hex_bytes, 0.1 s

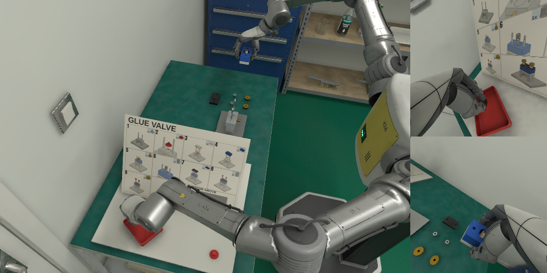R 198 770 1122, -2 100 -9, -97 0 24, 37, tips 14 23 134, 25 76 135, 6 76 135, -11 76 131. L -186 883 398, 1 100 0, 77 -1 -64, 3, tips 17 -40 134, 25 -58 135, 6 -59 136, -11 -53 132. Base. Camera 963, 2 77 64, 100 -2 0

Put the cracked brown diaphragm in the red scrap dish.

800800800800800800CA2800800800800800800800800800800800800804803806800800800FFF80080080C800800800800800800800800800800800800
